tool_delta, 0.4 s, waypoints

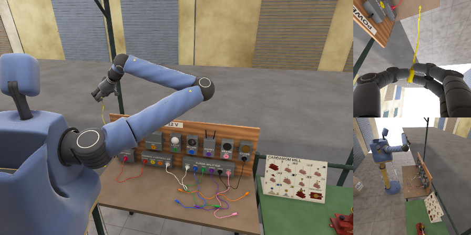R -480 490 1245, -58 72 38, -55 0 -84, 5, tips 0 -16 158, 15 11 160, -15 11 160. Base. Camera 1197, -1 46 89, 100 1 0

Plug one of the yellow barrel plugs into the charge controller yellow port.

R539512610513519514495t500508496i500492495m500490494 B500500500
